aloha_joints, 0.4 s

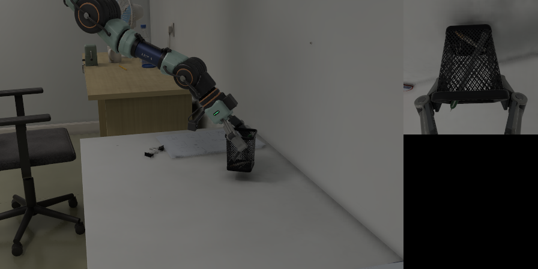R joints -54 38 30 8 -29 -12, 374 552 104, 32 56 -76, -87 49 0, 75. Torso joints 371. Base. Camera 1544 132 536, -92 24 -32, 25 97 -1
[-0.950, 0.667, 0.531, 0.147, -0.506, -0.211, 0.78, 0.371, 0.000, 0.000, 0.000]

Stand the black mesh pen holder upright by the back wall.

[-0.947, 0.656, 0.549, 0.147, -0.514, -0.213, 0.72, 0.371, 0.000, 0.092, 0.003]
